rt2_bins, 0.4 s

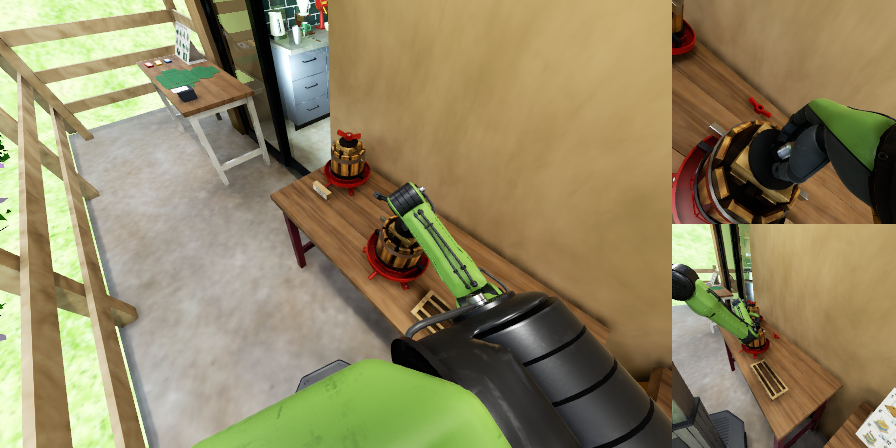R 441 -428 245, -6 -3 -100, 38 -92 1, 28, tips 14 27 124, 23 70 125, 7 70 125, -10 43 56. Base. Head -23 53. Camera 119 -30 837, 56 -24 -80, -39 -92 0

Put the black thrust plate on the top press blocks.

0 128 128 128 128 128 128 163 127 109 133 129 138 130 129 138 131 128 128 128 128 128 128 128 128
